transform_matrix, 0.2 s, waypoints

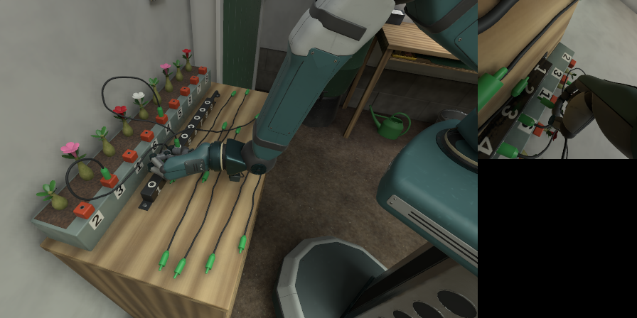R 518 458 933, 97 18 -18, -17 98 8, 0, tips 18 38 107, 19 51 108, 7 45 62. Base. Camera 112 580 1335, 50 -47 -72, -64 -77 6
matrix: -0.195 -0.170 0.966 0.518 0.042 0.983 0.181 0.458 -0.980 0.076 -0.184 0.933; gripper: 0.000; thumb: 0.018 0.038 0.107; index: 0.019 0.051 0.108; middle: 0.007 0.045 0.062
base: 0.000 0.000 0.000

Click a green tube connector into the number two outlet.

matrix: -0.198 -0.172 0.965 0.518 0.041 0.982 0.184 0.458 -0.979 0.076 -0.187 0.933; thumb: 0.019 0.046 0.103; index: 0.020 0.044 0.104; middle: 0.007 0.045 0.063
